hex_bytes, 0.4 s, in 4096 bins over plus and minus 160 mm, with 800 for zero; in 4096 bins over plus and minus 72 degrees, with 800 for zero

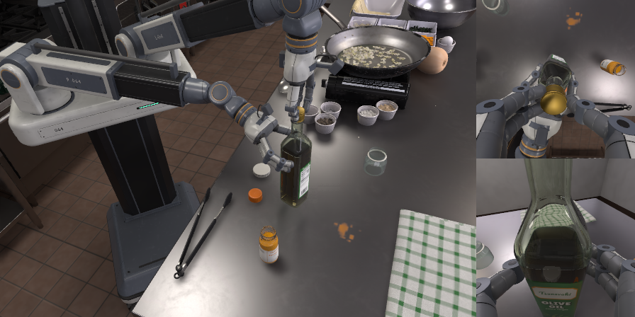R 95 608 656, 71 38 -59, -64 -1 -77, 55, tips 0 -36 145, 12 37 146, -12 36 146. L 96 470 653, 0 100 -1, -42 -1 -91, 22, tips 0 20 144, 12 -19 146, -12 -20 146. Camera 1664, -5 68 73, 100 7 0

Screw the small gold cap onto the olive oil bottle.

800800800800800800ADE8008008008008008008008008007F17F78057FB7F6CF7F08800800800800800800800800800
